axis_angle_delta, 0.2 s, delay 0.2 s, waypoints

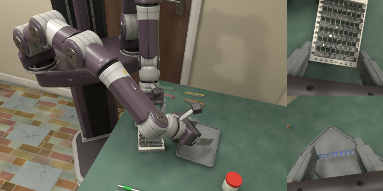R 499 280 61, -11 81 -57, 99 13 0, 70. L 372 148 20, 43 -13 -89, -28 -96 1, 85. Camera 883 -52 614, -72 25 -65, 32 95 1

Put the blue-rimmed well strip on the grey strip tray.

right position: 0.1 0.2 -2.9; rotation: -0.05 -0.14 0.99 0.3; gripper: 6.1
left position: 0.0 0.0 0.0; rotation: -0.64 -0.77 0.01 0.1; gripper: 7.5
